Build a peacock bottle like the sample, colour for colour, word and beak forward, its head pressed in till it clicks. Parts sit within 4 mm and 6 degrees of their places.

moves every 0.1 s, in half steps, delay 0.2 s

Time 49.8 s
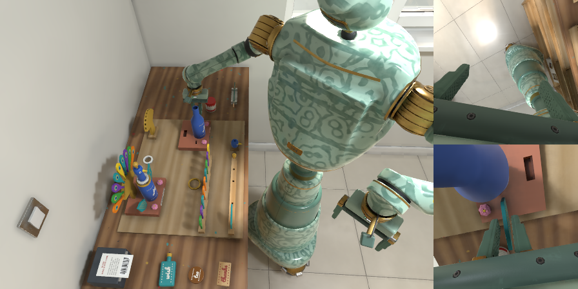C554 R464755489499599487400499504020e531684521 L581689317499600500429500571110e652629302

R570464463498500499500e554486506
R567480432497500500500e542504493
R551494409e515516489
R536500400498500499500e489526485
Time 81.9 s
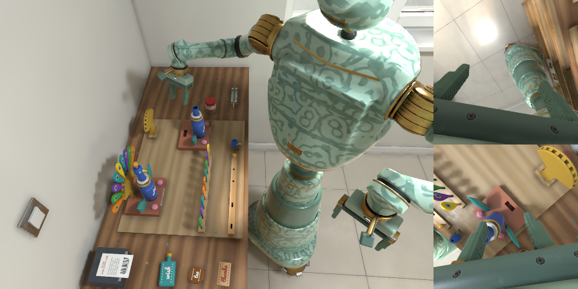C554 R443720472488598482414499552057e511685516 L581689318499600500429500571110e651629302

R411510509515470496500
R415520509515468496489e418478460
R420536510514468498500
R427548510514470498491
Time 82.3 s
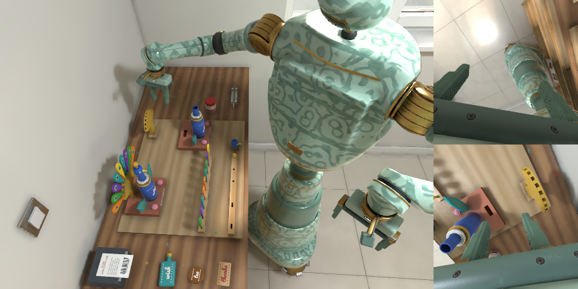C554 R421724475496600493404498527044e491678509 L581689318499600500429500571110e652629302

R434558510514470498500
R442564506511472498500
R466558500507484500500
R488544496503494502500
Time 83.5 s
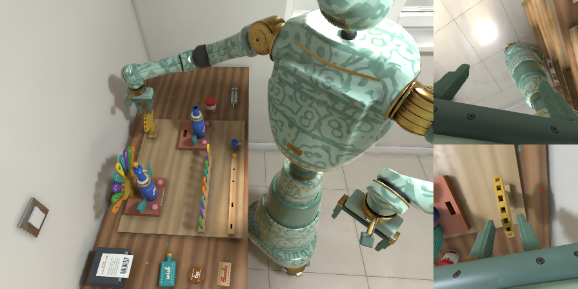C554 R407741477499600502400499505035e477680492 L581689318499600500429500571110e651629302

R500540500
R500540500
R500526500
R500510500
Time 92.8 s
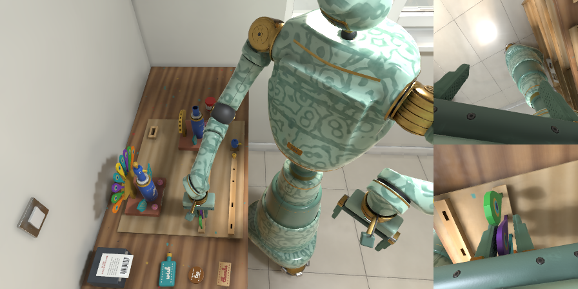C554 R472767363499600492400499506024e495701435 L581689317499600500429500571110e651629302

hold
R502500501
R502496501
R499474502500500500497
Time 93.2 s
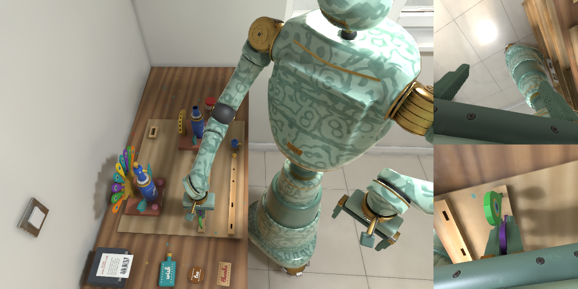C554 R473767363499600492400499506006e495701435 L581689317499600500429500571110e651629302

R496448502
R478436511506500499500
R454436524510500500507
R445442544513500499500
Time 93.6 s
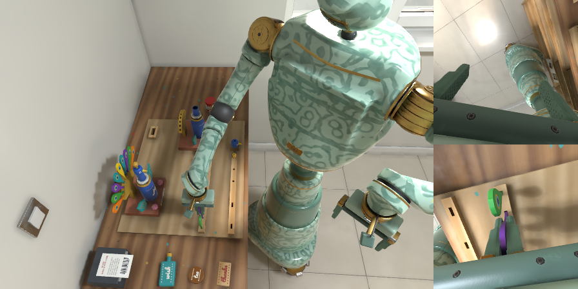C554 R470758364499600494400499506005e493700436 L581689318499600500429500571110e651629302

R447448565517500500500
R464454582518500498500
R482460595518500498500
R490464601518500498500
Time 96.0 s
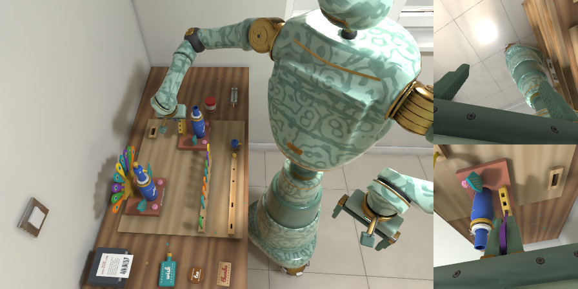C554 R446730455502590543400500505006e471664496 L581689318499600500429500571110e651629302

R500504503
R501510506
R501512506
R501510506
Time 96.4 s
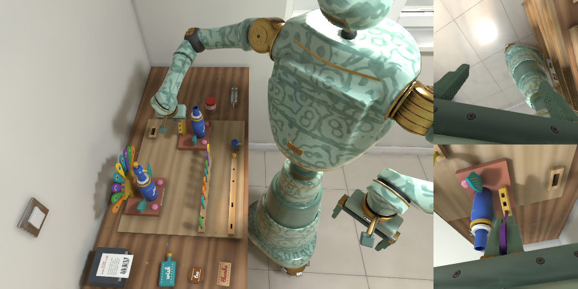C554 R446731456502590544400500505006e471664497 L581689318499600500429500571110e651629302

hold
hold
hold
R500506503
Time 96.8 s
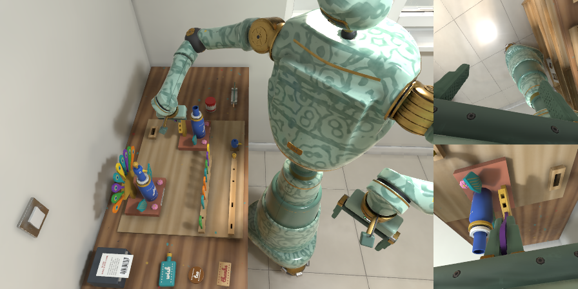C554 R446732456502590543400500505006e472664497 L581689318499600500429500571110e651629302

R501514508
R502520511
R501518513
R501512508
R500504503500500500514
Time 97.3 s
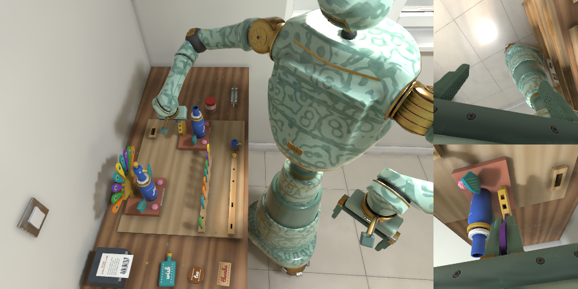C554 R447736458502590543400500505006e473665498 L581689318499600500429500571110e651629302

hold
R500500500
hold
R501496498
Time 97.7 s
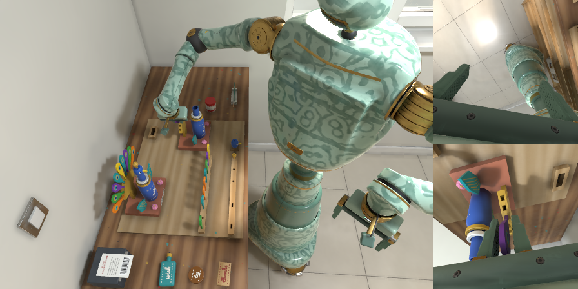C554 R447737459502590544400500505020e473666498 L581689318499600500429500571110e651629302

R499478487
R498454474
R496434463
R499428453499500502500
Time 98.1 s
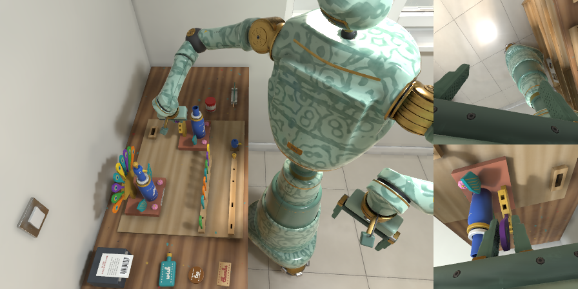C554 R446732456502590543400500505020e471664497 L581689318499600500429500571110e651629302

R509452435494500501500
R520484419488500499500e487524456
R530512409483500500500e496544451
R534526402480500501503e502552448
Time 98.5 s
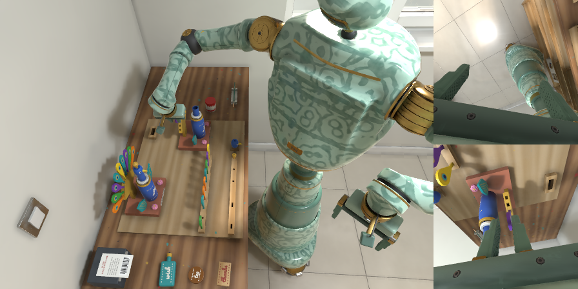C554 R448722442501592539400499505020e467665489 L581689318499600500429500571110e651629302

R537532399480500501500
R537532399479500502500
R537532399479500502500
R538532400479500502500e522556440
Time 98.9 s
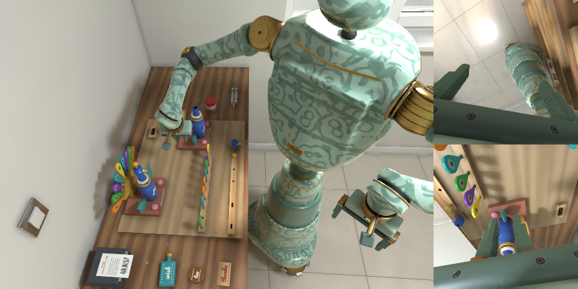C554 R456728420501597525400499505023e469676477 L581689318499600500429500571110e651629302

R538532400479500502500e530558440
R537532399477500501500
R537532399477500501500
R536532400479500502500
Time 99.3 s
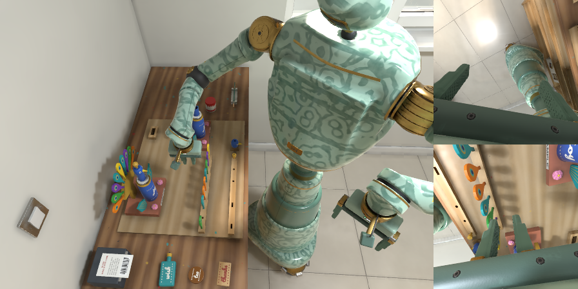C554 R465736397500600509400500505023e474687463 L581689318499600500429500571110e651629302

R534534402479500502500
R532536413481500503500
R521540446486500502500
R508540481
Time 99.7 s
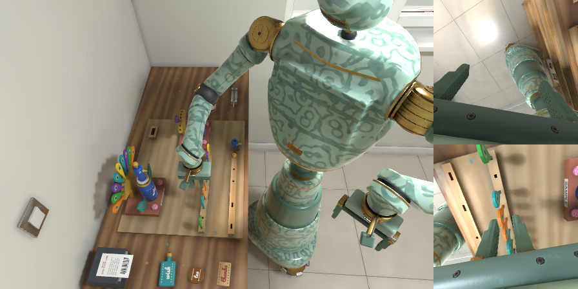C554 R472743376499600495400499506023e482695450 L581689317499600500429500571110e651629302

R500526500
hold
hold
hold
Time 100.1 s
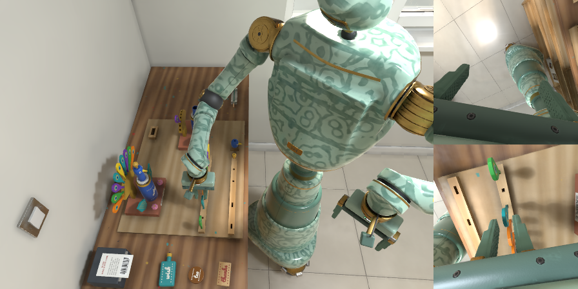C554 R473749374498600492400499505023e484697449 L581689318499600500429500571110e651629302

Re508506499
R500500500e523518494
Re537526489
Re544528487
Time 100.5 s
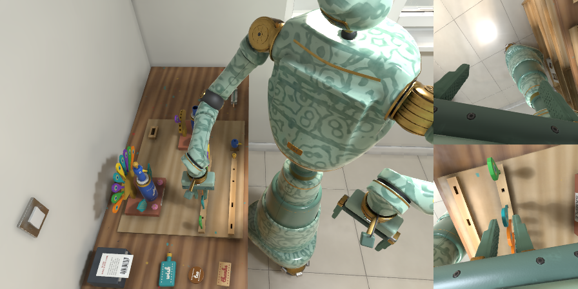C554 R473749373499600492400499505023e487699448 L581689318499600500429500571110e651629302

Re545526485
R502500501
hold
hold
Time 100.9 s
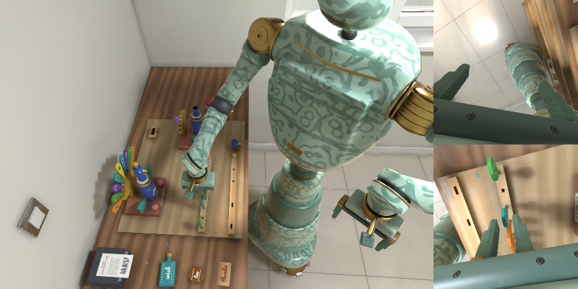C554 R473749373499600492400499506023e495704446 L581689317499600500429500571110e651629302

R499516502
R500534500
R500554500
R500566500
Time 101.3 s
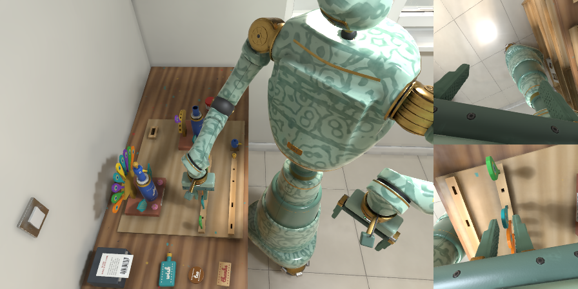C554 R473754373498600492400499506023e495704446 L581689318499600500429500571110e651629302

R500560503
R500548503
R500528500
R501510498
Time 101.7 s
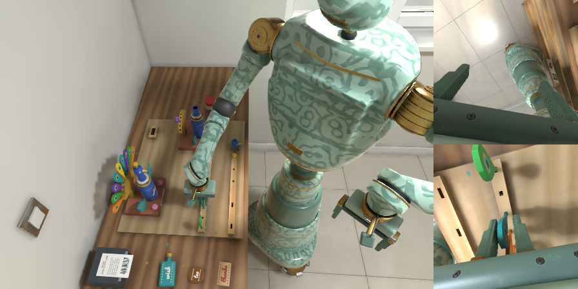C554 R473765374498600492400499505023e497705446 L581689318499600500429500571110e651629302

R500502500
hold
hold
R500498500500500500484
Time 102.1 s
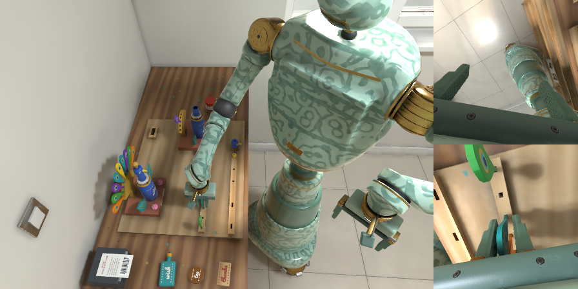C554 R473767374498600492400499505023e497705446 L581689318499600500429500571110e651629302

hold
hold
hold
R502496501
R502474501500500500497
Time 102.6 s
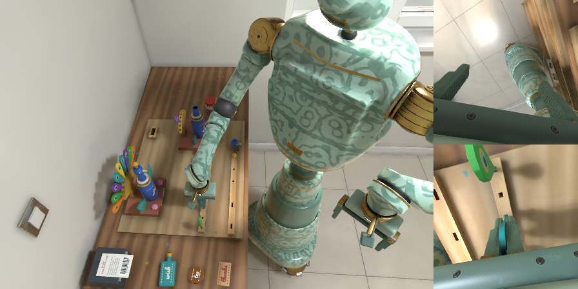C554 R473767374498600492400499505006e497705446 L581689317499600500429500571110e651629302

R496448502
R479432512503500500500
R460428526506500499507e479488505
R447432544508500499500
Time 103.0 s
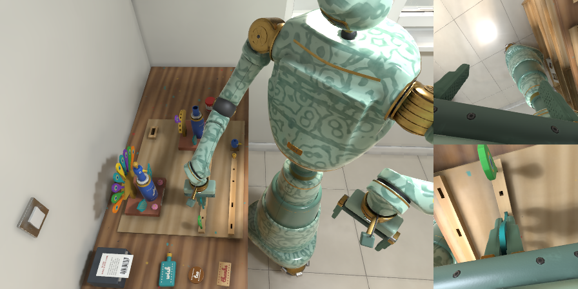C554 R472759374498600492400499505005e495704447 L581689317499600500429500571110e651629302

R444438559508500499500
R458446578508500499500
R476452593508500499500
R489458600510500500500
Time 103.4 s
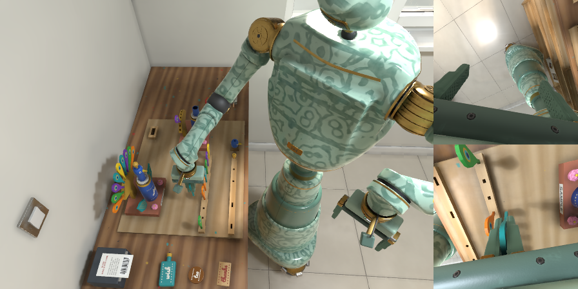C554 R461743387499600498400499506006e489701453 L581689317499600500429500571110e651629302

R492460602510500500500
R492462602508500499500
R493462600510500497500e464442597
R494462603510500497500e470434596
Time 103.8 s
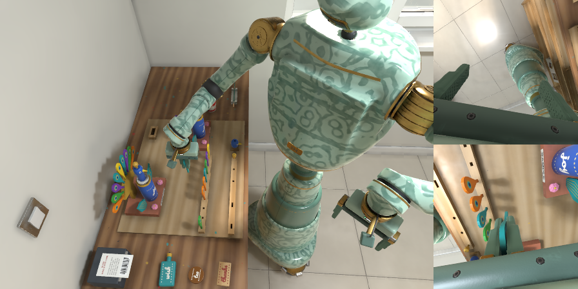C554 R458735406498600503400498506006e483695472 L581689318499600500429500571110e652629302

R494462603510500497500e485436592
R494460603510500497500e494436586
R494460603508500499500e501432586
R494462603508502499500e509428582
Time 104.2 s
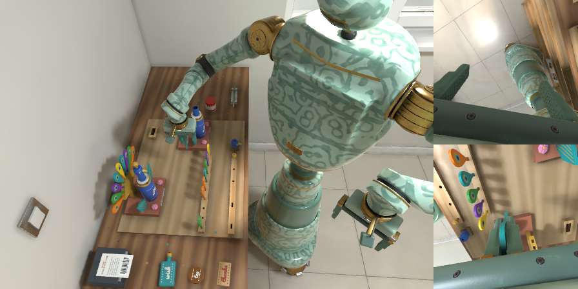C554 R457727428499600510400499505006e479681493 L581689318499600500429500571110e651629302

R492462602511502498500e516430575
R484470596510500500500e524448560
R476484586508498499500e531478543
R466512562e526512516
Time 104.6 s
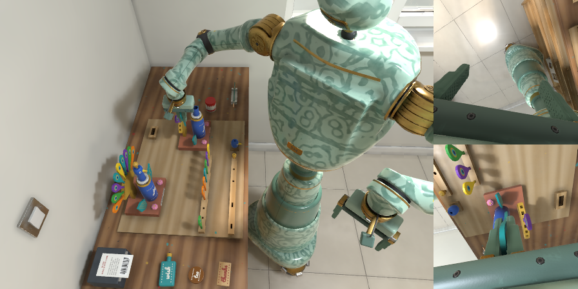C554 R454718450500599516400499506006e483668509 L581689318499600500429500571110e651629302

R461540534
R473546518
R490540510
R500524507
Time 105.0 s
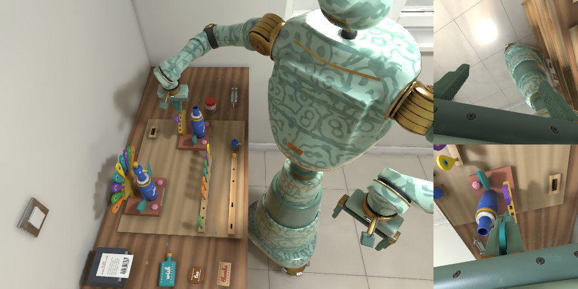C554 R447723461501598519400500505006e488673510 L581689318499600500429500571110e652629302

hold
hold
hold
hold
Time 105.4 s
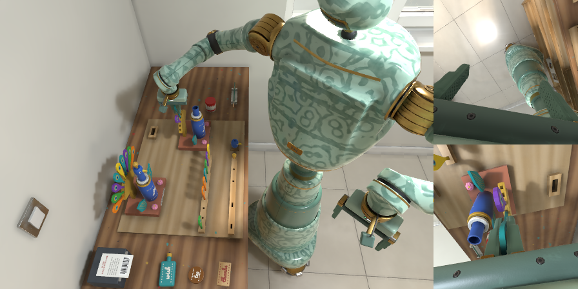C554 R447726462500598519400500505006e490676510 L581689318499600500429500571110e651629302

hold
R502504501
R500510503
R500512503
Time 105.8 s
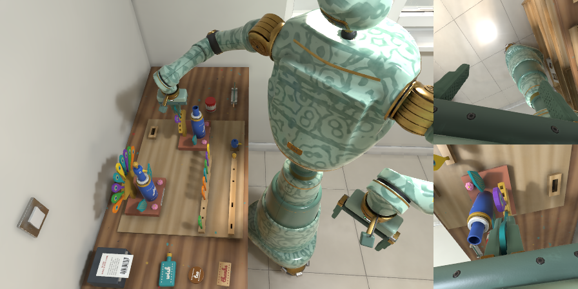C554 R447727462501598519400500505006e490676510 L581689318499600500429500571110e651629302

R500512503
hold
hold
hold
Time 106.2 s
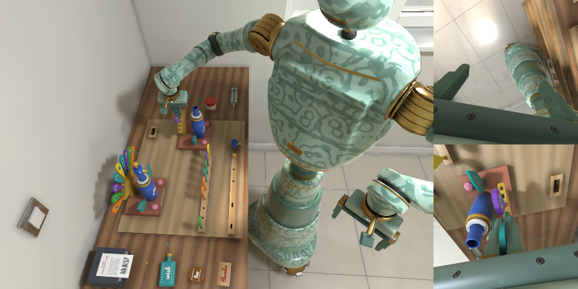C554 R447729463501598519400500505006e491678509 L581689318499600500429500571110e651629302

R500508503e507512497
R501516506e512520494
R501520506
R501520506
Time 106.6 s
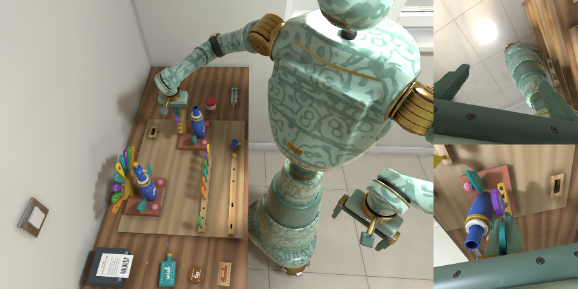C554 R447731463501598519400500505006e493680509 L581689318499600500429500571110e651629302

R502514504
R500504503500502500514
hold
R500500500500500500500
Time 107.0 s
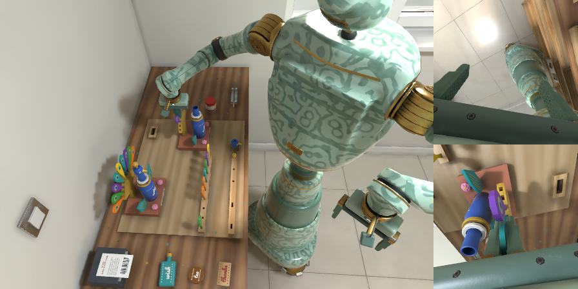C554 R447734464501598519400500505020e494683508 L581689318499600500429500571110e651629302

hold
R501494498
R500474493
R499450487
R498428482e460444511
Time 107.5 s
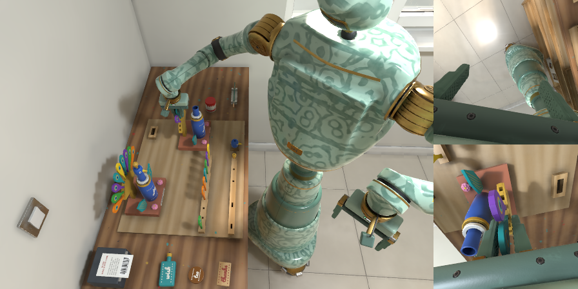C554 R447733464501598519400500505020e493680509 L581689318499600500429500571110e651629302

R502418477e457434509
R522436464496500499500
R545464453490500500500
R559504446487500501500e507514497
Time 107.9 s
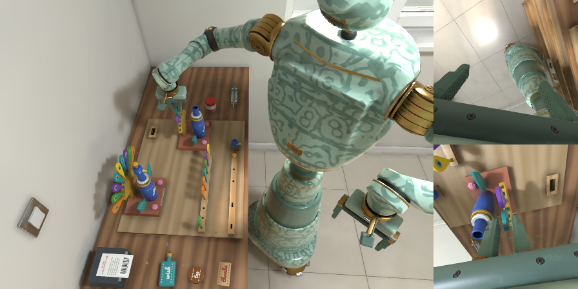C554 R449716458500598518400499505020e485668511 L581689318499600500429500571110e651629302

R564538447486500500503e526552491
R562560450483500500500e544576487
R557568454484500501500e559586482
R555572456484500501500e568586477
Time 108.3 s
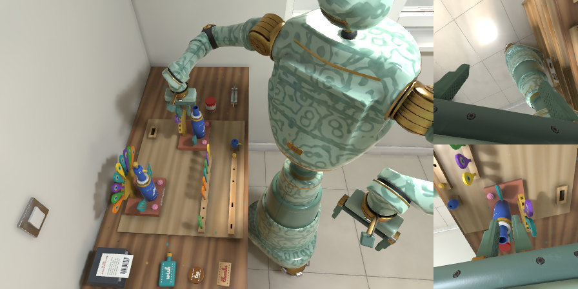C554 R461721448500600509400499505023e489676509 L581689318499600500429500571110e651629302

R555572456484500501500e577582473
R550570460486500500500e581572471
R543566467487500501500
R527556480
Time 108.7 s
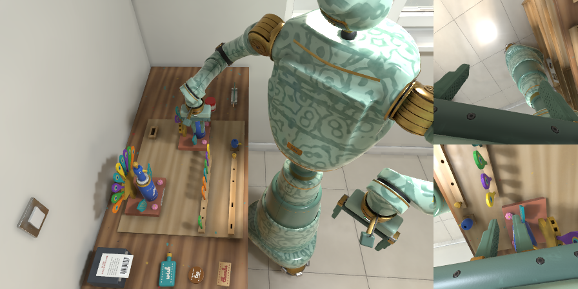C554 R473737438499600497400499505023e506694504 L581689318499600500429500571110e651629302

R509540494
R500522500
hold
hold
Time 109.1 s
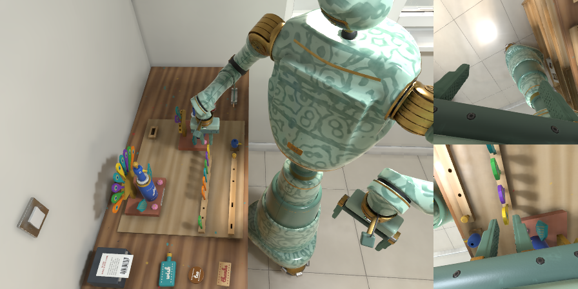C554 R478748435499600493400499505023e513699501 L581689318499600500429500571110e651629302

hold
R500516500
R500536500
R502554501
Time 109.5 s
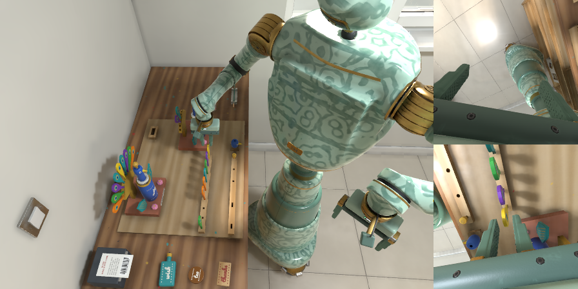C554 R477749435499600493400499505023e514700501 L581689318499600500429500571110e651629302

R502564501e528518485
R500560500
R500548500
R500528500
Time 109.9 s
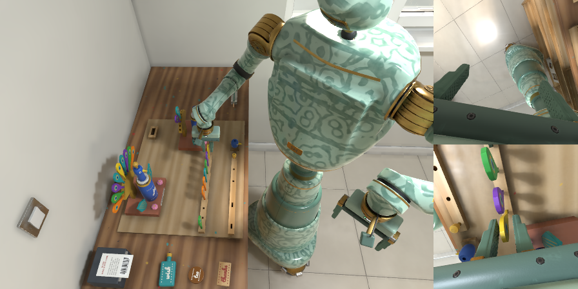C554 R477762435499600493400500505023e519703498 L581689318499600500429500571110e651629302

R500510500
hold
hold
R500500500500500500484
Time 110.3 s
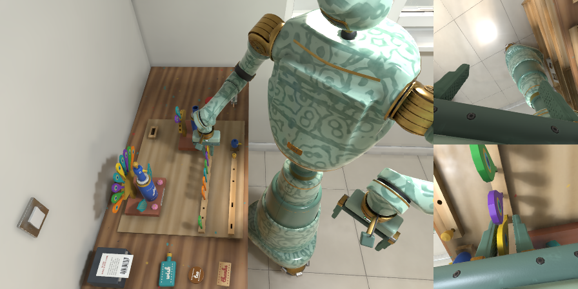C554 R477766435499600493400499505023e519704497 L581689318499600500429500571110e651629302

hold
hold
hold
R502494501
R502472501500500500497
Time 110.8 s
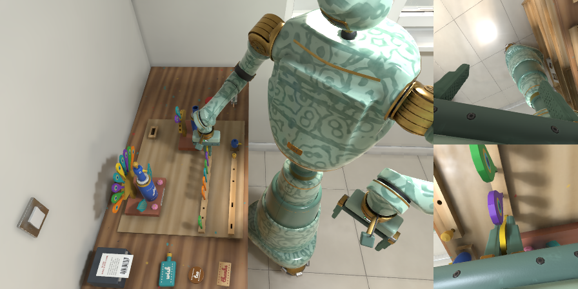C554 R477766434499600493400499505006e519704497 L581689318499600500429500571110e651629302

R498448503
R490432518e486482524
R479426534500500500507e481472533
R471426548
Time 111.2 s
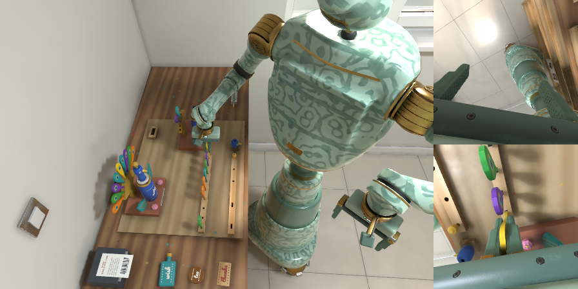C554 R476756436499600492400499505005e517701500 L581689317499600500429500571110e651629302

R465428556
R463428560
R462428561e478448546
R463428560e484450540
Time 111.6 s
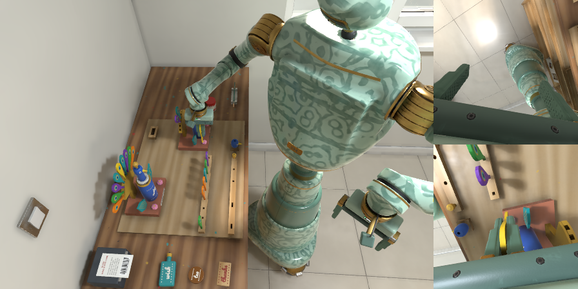C554 R469740448499600492400499505006e511690511 L581689318499600500429500571110e651629302

R465428561e486450537
R462428561e489450534
R460430560e489454526
R457444555
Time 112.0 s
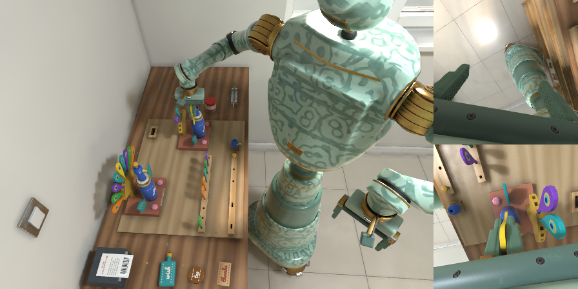C554 R461724461499600492400499505006e509680519 L581689318499600500429500571110e651629302

R450466548
R451504529
R460536511500500500500
R476544503
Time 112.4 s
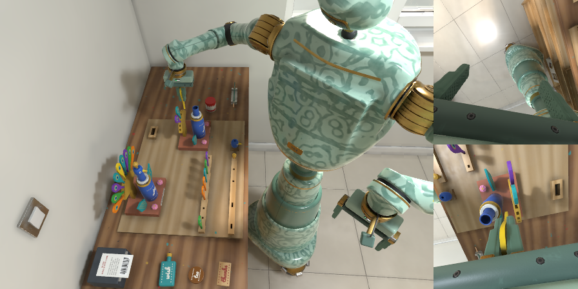C554 R451717470500600493400500505006e505675520 L581689318499600500429500571110e651629302

R493540500
R501524498
hold
hold
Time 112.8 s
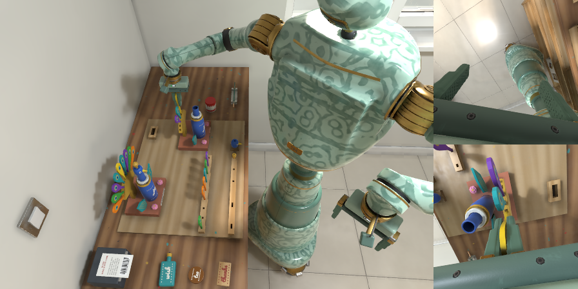C554 R448725471499600493400500505006e505679517 L581689318499600500429500571110e651629302

hold
R500504500e501510496
R500508497
R500510497
